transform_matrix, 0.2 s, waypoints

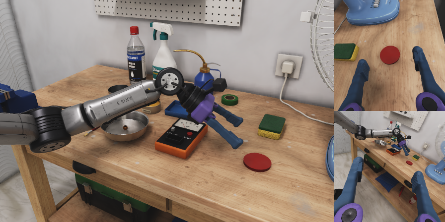R 426 -112 245, 14 98 -16, 99 -13 4, 100. L 698 356 97, 71 -41 -57, -49 -87 2, 91. Camera 375 -173 477, 23 85 -47, 96 -27 -2
right matrix: -0.017 0.991 0.135 0.426 0.164 -0.130 0.978 -0.112 0.986 0.039 -0.160 0.245; gripper: 0.100
left matrix: 0.509 -0.492 0.706 0.698 -0.267 -0.870 -0.414 0.356 0.819 0.022 -0.574 0.097; gripper: 0.091

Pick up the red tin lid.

right matrix: -0.017 0.991 0.134 0.426 0.163 -0.129 0.978 -0.112 0.986 0.039 -0.159 0.245
left matrix: 0.502 -0.523 0.689 0.719 -0.300 -0.853 -0.428 0.350 0.811 0.008 -0.585 0.085; gripper: 0.088
